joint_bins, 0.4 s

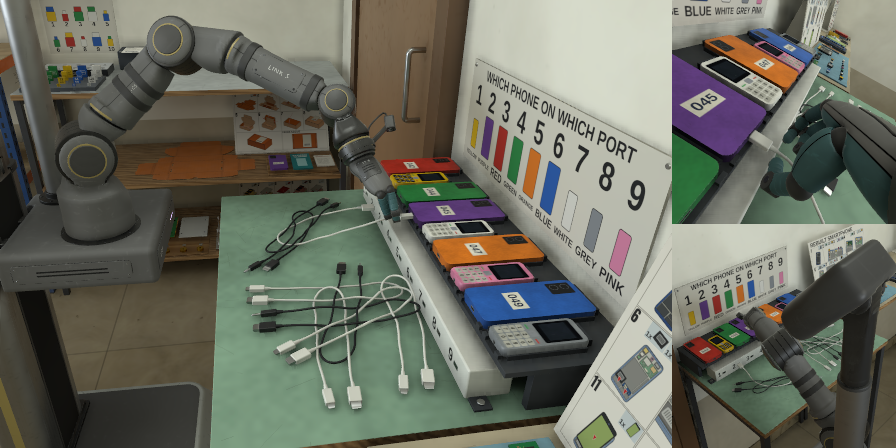R joints -16 40 -41 81 -10 38 91, 605 -199 71, 38 1 -93, 3 -100 0, 12, tips 15 22 90, 14 57 92, 5 37 62. Torso joints 467. Base. Camera 377 -1024 502, 14 88 -46, 99 -14 1

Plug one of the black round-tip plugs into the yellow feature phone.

97 74 126 195 105 93 105 40 128 128 128 128 128 128 128 128 128 128 128 128 128
